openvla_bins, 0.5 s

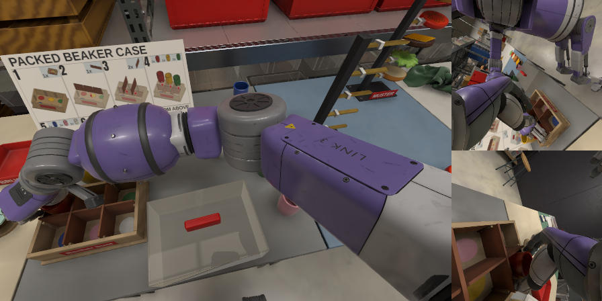R -385 111 431, -33 18 93, -78 51 -37, 60, tips 14 6 124, 24 81 125, 6 81 125, -10 43 56. L -396 131 201, -9 24 97, -99 7 -11, 13, tips 15 -33 124, 23 -60 125, 6 -61 125, -10 -40 66. Base. Head -10 54. Camera 498, 0 -59 -81

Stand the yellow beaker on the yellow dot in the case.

128 112 113 128 128 128 169 128 130 128 128 132 128 128 131 128 128 126 135 128 128 128 128 128 128 35 128 128 128 128 128 128 128 128 128 128 128 128 128 128 128 128 128
